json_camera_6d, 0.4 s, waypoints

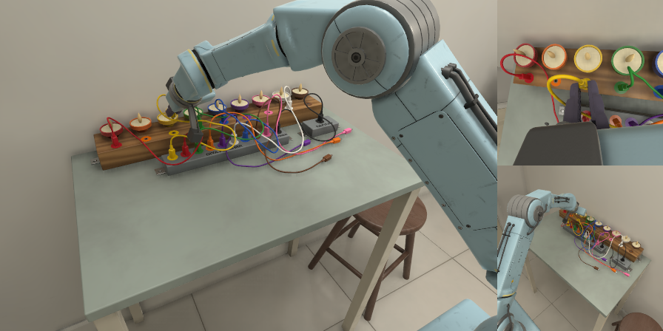R -180 -129 730, -50 25 83, 74 -38 56, 11. Base. Camera 1244, 2 -80 -60
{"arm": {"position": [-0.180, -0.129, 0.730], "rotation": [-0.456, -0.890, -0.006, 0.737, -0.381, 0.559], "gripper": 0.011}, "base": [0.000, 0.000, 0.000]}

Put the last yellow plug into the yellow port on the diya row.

{"arm": {"position": [-0.184, -0.119, 0.741], "rotation": [-0.457, -0.889, -0.009, 0.736, -0.384, 0.558], "gripper": 0.000}, "base": [0.000, 0.000, 0.000]}
